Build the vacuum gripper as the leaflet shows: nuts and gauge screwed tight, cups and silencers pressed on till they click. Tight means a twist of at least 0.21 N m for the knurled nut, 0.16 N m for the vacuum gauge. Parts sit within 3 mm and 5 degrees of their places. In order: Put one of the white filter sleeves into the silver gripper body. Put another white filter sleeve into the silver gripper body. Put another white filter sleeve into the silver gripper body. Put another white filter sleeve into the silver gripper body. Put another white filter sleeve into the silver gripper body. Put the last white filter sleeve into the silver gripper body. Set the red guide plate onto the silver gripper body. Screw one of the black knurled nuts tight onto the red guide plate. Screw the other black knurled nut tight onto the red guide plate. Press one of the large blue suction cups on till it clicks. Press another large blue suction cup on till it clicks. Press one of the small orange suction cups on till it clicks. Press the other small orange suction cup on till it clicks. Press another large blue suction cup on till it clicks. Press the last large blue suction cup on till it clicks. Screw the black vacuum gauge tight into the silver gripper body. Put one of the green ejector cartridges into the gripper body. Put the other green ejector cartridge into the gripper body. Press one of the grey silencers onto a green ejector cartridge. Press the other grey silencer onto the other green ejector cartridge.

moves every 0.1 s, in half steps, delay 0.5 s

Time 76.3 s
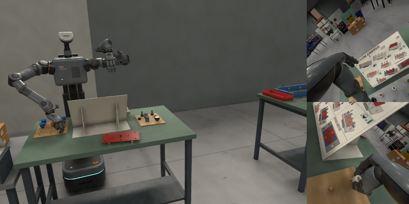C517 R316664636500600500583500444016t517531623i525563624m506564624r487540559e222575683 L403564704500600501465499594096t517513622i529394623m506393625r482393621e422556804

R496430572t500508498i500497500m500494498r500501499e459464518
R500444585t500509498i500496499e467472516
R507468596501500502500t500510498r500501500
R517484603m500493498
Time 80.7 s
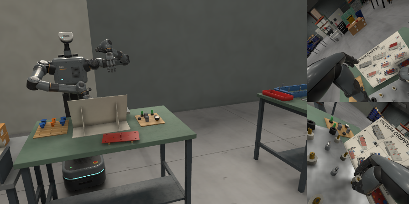C517 R365646693500600500582500443016t517531623i525562624m506564624r486543556e258582680 L403564704500600501465499594096t517513622i529394623m506393625r482393621e422556804

R500512500
R500512500
R500508500
R499506498
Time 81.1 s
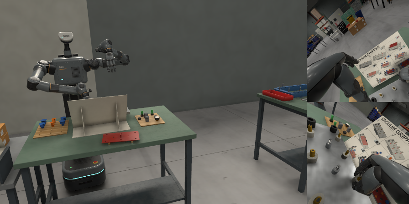C517 R365649693500600500582500443016t517531623i525562624m506564624r486543556e259583681 L403564704500600501465499594096t517513622i529394623m506393625r482393621e422556804

R500500500t501509498i500497499m500494498
hold
hold
hold
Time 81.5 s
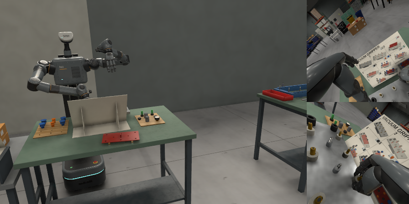C517 R365651693500600500582500443016t517530623i525562624m506563624r486543556e259584681 L403564704500600501465499594096t517513622i529394623m506393625r482393621e422556804

hold
hold
R499500498t500505499i500499500m500497499
R499498498t500501500i500499500m500499500
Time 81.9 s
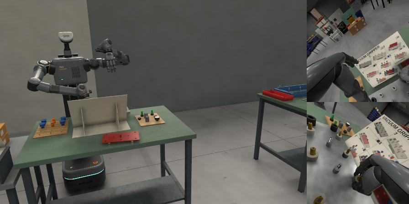C517 R365651693500600500582500443015t517530623i525561624m506563624r486543556e259584681 L403564704500600501465499594096t517513622i529394623m506393625r482393621e422556804

Rt500499500i500501500m500501500
R500496500t500499500i500502500m500502500
Rt500498500i500503500m500502500
R500496500t500498500i500503500m500503500
Rt500492500i501509500m500508500r500499503
R498494501t500492500i501509500m500508500r500498506
R498476501r500497507
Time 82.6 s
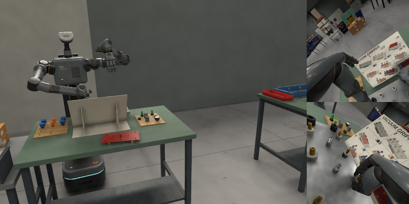C517 R365651693500600500582500443018t517529623i525562624m506564624r486543556e259584681 L403564704500600501465499594096t517513622i529394623m506393625r482393621e422556804

R501456502i500504500m500503500r500498506
R501440502r500499504
R501430502t500499500r500500503e497460488
R500432500
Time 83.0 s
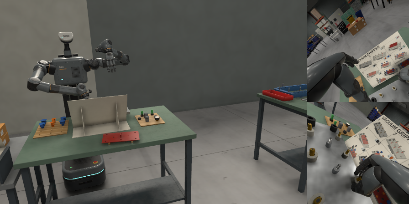C517 R365650693500600500582500443032t517523624i526570624m506571624r487542559e258583681 L403564704500600501465499594096t517513622i529394623m506393625r482393621e422556804

R500440500
R500454500
R500466500
R498482501
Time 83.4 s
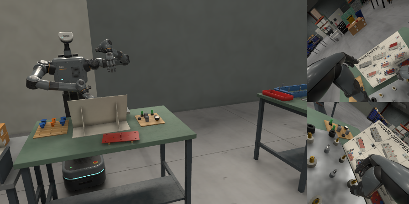C517 R365640693500600500582500443038t517520623i526574624m506574625r487540565e258580680 L403564704500600501465499594096t517513622i529394623m506393625r482393621e422556804

R500494500
hold
hold
hold
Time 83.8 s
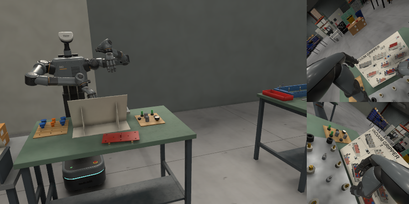C517 R365627693500600500582500443038t517519623i526574624m506574625r487540566e258572678 L403564704500600501465499594096t517513622i529394623m506393625r482393621e422556804

B500500503
B500500508
B500500515
B500500522
B500500528
B500500534
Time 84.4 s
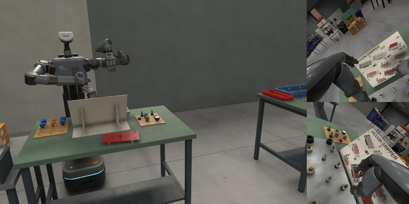C517 R365626693500600500582500443038t517519623i526574624m506574625r487540566e258572678 L403564704500600501465499594096t517513622i529394623m506393625r482393621e422556804

R501498502 L501500502 B500500539
B500500544
R501500502 L501500502 B500500548
R501500502500498500500 B500500553
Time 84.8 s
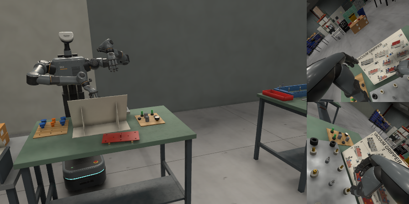C517 R370626696500600500585500447038t517519623i526574624m506574625r487540566e262572677 L407564709500600501461499592096t517513622i529394623m506393625r482393621e421556809

L501500502 B500500558
B500500563
B500500566
B500500570
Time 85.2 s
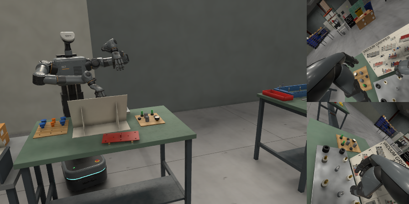C517 R380626707500600500591500458038t517519623i526574624m506574625r487540566e275572674 L416564724500600501450499586096t517513622i529394623m506393625r482393621e418556824

B500500574
R501500502 L499498502 B500500577
B500500580
B500500582
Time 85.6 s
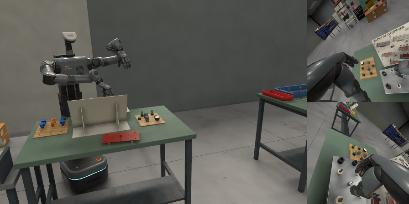C517 R394626724500600500597500475038t517519623i526574624m506574625r487540566e295572673 L426564747500600501435499576096t517513622i529394623m506393625r482393621e410556845

B500500584
L500500500 B500500585
B500500585
B500500586
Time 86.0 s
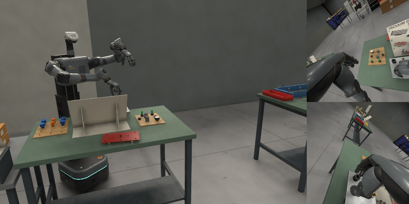C517 R406626749500600500600500497038t517519623i526574624m506574625r487540566e320572676 L432564778499600501420499560096t517513622i529394623m506393625r482393621e395557869

B500500587
B500500586
B500500586
B500500585
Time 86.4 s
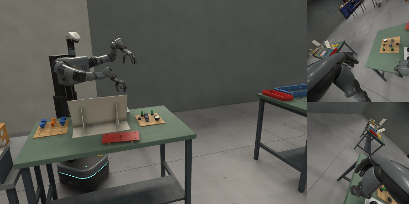C517 R412626782500600500597500526038t517519623i526574624m506574625r487540566e354572691 L429564818499600500406499535096t517513622i529394623m506393625r482393621e365557897

B500500583
B500500580
B500500578
B500500575
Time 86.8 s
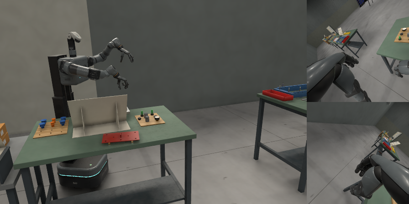C517 R411626810500600500588500547038t517519623i526574624m506574625r487540566e372572705 L419564849499600500401499513096t517513622i529394623m506393625r482393621e343557909

B500500571
B500500567
B500500563
R501500498 B500500559
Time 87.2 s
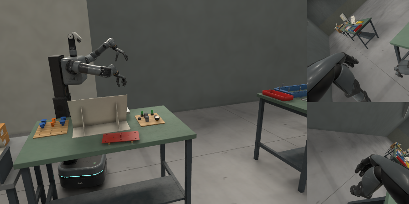C517 R400626841500600500572500569038t517519623i526574624m506574625r487540566e393572733 L398564881499600500401499485096t517513622i529394623m506393625r482393621e303557919

L501500498 B500500554
B500500549
B500500544
B500500539
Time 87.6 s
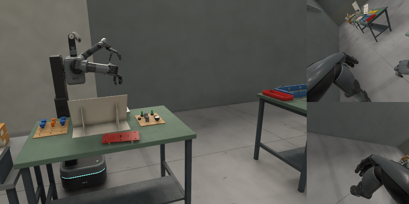C517 R389626860500600500559500581038t517519623i526574624m506574625r487540566e401572750 L379564899499600500405499467096t517513622i529394623m506393625r482393621e283557919

B500500533
B500500527
R501500498 L501500498 B500500522
B500500516
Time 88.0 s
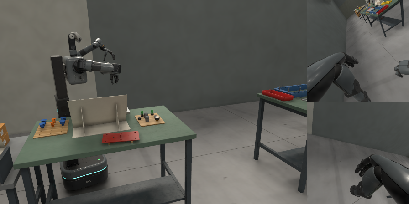C517 R375626876500600500543500590038t517519623i526574624m506574625r487540566e407572772 L359564912499600500413499451096t517513622i529394623m506393625r482393621e257557915

L503498497 B500500510
hold
B503500499
L500500500 B507500497
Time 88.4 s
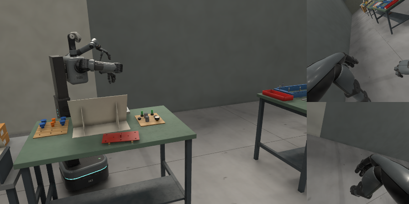C517 R367626883500600500535500594038t517519623i526574624m506574625r487540566e408572782 L347564918499600500417499444096t517513622i529394623m506393625r482393621e246557911

B512500495
B517500493
R504500501 B522500492
B526500491
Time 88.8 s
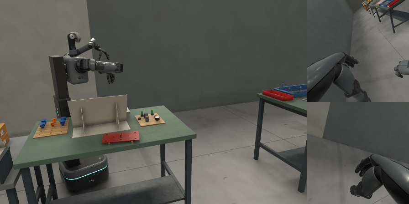C517 R365626884500600500534500594038t517519623i526574624m506574625r487540566e408572784 L345564918499600500418499442096t517513622i529394623m506393625r482393621e244556911

B531500489
B536499488
B540499487
R502502501 B544499486
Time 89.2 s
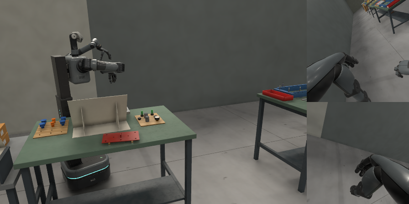C517 R372626887500600500535500594038t517519623i526574624m506574625r487540566e412572786 L352564921500600500418499443096t517513622i529394623m506393625r482393621e249556914

B548499486
B552499484
B555499484
B558499482
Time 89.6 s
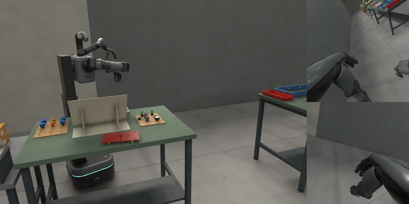C517 R387626892500600500538500592038t517519623i526574624m506574625r487540566e422572789 L368564927500600500416500446096t517513622i529394623m506393625r482393621e264556923

B561499481
R502500499500502500500 B565499479
L504500499 B567499478
B569498477
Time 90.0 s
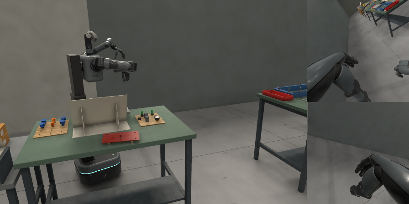C517 R409626899500600500542500591038t517519623i526574624m506574625r487540566e439572795 L393564935499600500413499450096t517513622i529394623m506393625r482393621e287556935

B570498478
B572498478
R499500498 B573499479
B574498477
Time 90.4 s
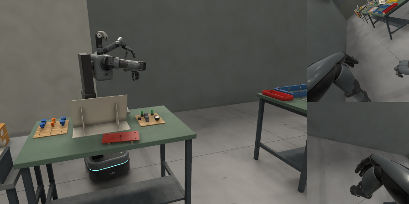C517 R438626907500600500548500587038t517519623i526574624m506574625r487540566e462572801 L424564944499600500410499456096t517513622i529394623m506393625r482393621e318556950

B574498476
B575498476
B574499479
B574498477
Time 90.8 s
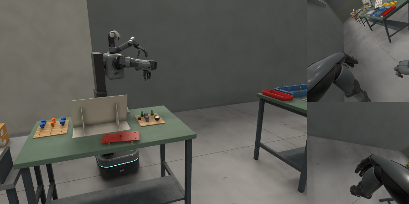C517 R473626913500600500555500584038t517519623i526574624m506574625r487540566e488572806 L461564951499600500407499462096t517513622i529394623m506393625r482393621e355556965

B572498476
B571498477
B570499480
B569498479
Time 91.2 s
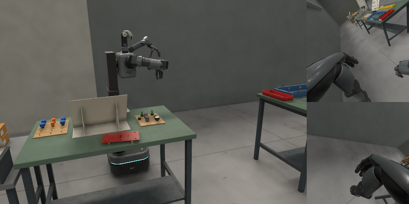C517 R513626918500600500561500579038t517519623i526574624m506574625r487540566e523572810 L504564957499600500405499469096t517513622i529394623m506393625r482393621e405556980

B566498478
B564498479
B562499483
B558499483
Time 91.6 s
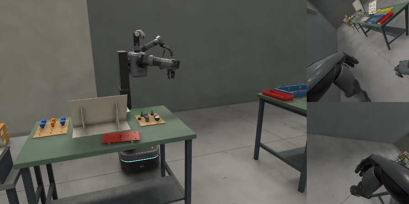C517 R548626919500600500567500575038t517519623i526574624m506574625r487540566e550572811 L542564959499600500403499476096t517513622i529394623m506393625r482393621e444556989

L496498501 B555499483
R496498501 B552499483
L498500499 B548499485
B543499486
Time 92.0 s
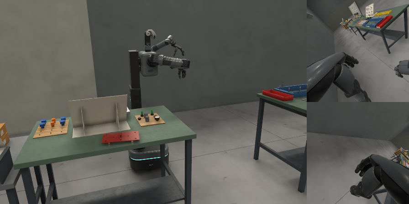C517 R576627918500600500571500571038t517519623i526574624m506574625r487540566e568572810 L572564958499600500402499482096t517513622i529394623m506393625r482393621e472556993

R498498499 B539499488
B535500490
B531500492
B526500492
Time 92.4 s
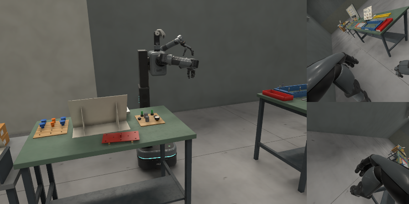C517 R604627916500600500575500567038t517519623i526574624m506574625r487540566e594572808 L603564956499600500401499488096t517513622i529394623m506393625r482393621e509556997

B521500492
B516500494
B511500495
B506500497
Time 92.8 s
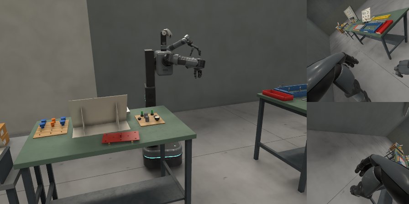C517 R620626915500600500577500564038t517519623i526574624m506574625r487540566e605572807 L619564954499600500400499491096t517513622i529394623m506393625r482393621e525556998

B504500496
B508500490
B516499479
B526499468
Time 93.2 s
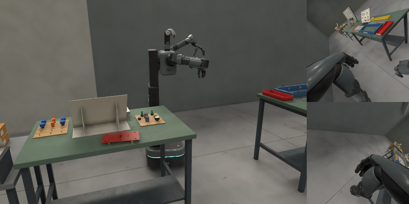C517 R630627913500600500578500563038t517519623i526574624m506574625r487540566e614572806 L630564953499600500400499492096t517513622i529394623m506393625r482393621e538556998

R511504495 L513504494 B536498459
B545498451
L507502496 B551497443
B557497436
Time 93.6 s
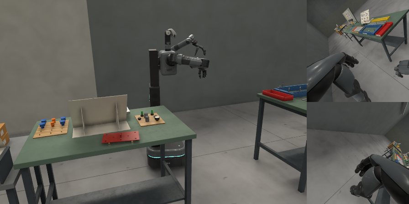C517 R632626911500600500579500561038t517519623i526574624m506574625r487540566e615572805 L633564951500600500400500494096t517513622i529394623m506393625r482393621e542556998

B562496430
R501500496 L501498496 B566495424
B567495421
B567495424
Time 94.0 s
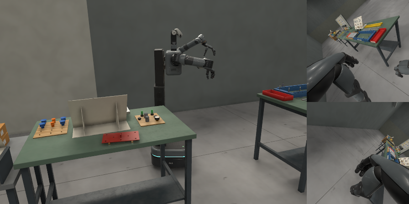C517 R658626892500600500588500548038t517519623i526574624m506574625r487540566e623572789 L666564931499600500401499511096t517513622i529394623m506393625r482393621e584556992

B567495426
B562496429
B558496434
B552496440
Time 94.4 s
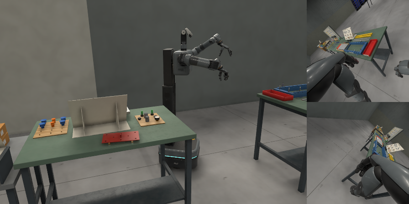C517 R684626863500600499596500529038t517519623i526574624m506574625r487540566e629572772 L699564900499600500405499530096t517513622i529394623m506393625r482393621e625556979

B546497448
B538498459
R495498506 B528498470
L496498507 B518499480
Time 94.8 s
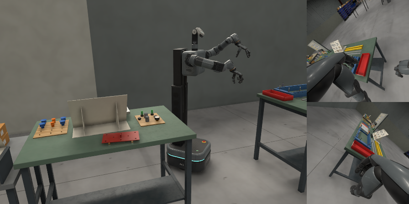C517 R707627824500600500600500507038t517519623i526574624m506574625r487540566e632572747 L730564856499600501414499551096t517513622i529394623m506393625r482393621e676555950

L493496510 B509499492
R498496507 L495496510 B503499498
B503499497
B507499493
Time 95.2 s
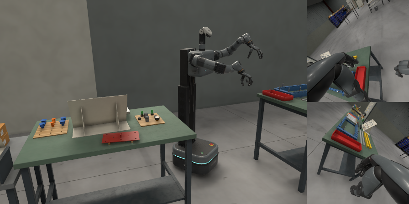C517 R717627795500600500600500492038t517519623i526574624m506574625r487540566e631572730 L745564823499600501423499563096t517513622i529394623m506393625r482393621e707555923

R501502496 B511499490
B515499488
B519499488
B523499487
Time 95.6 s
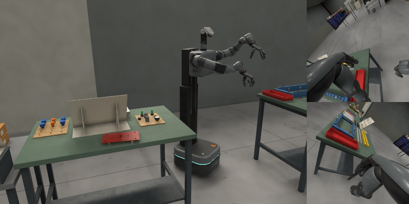C517 R718626791500600500599500489038t517519623i526574624m506574625r487540566e632572726 L746564819500600500424499565096t517513622i529394623m506393625r482393621e715556915

B526499487
B529499484
B532499483
B536499481
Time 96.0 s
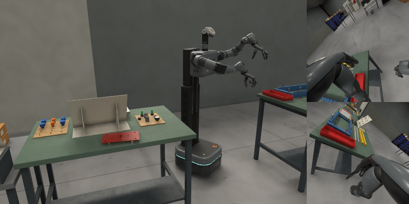C517 R720626783500600500599500486038t517519623i526574624m506574625r487540566e631572722 L750564810499600501427499568096t517513622i529394623m506393625r482393621e720556909

B539499479
B543499476
B545499473
B548499471
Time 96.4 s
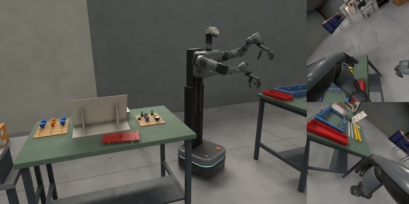C517 R725626768500600500598500479038t517519623i526574624m506574625r487540566e632572713 L756564793500600500431499573096t517513622i529394623m506393625r482393621e732556895

L499500496 B551499468
R499500496 B553499466
B557499462
B558499461
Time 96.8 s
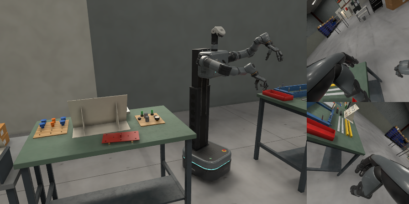C517 R731626746500600500596500471038t517519623i526574624m506574625r487540566e634572700 L764564769500600501437499578096t517513622i529394623m506393625r482393621e748556873

B560498458
B563498455
B565498455
B566498454
